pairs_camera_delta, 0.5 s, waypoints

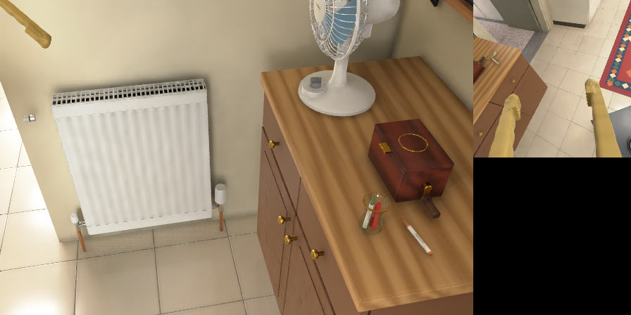R -339 -153 751, 55 81 19, -67 57 -47, 96. Camera 784, 0 -75 -66

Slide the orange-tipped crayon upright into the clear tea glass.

position x=+14 y=+14 z=-13 rotation rx=+6.6 ry=+4.5 rz=+7.0
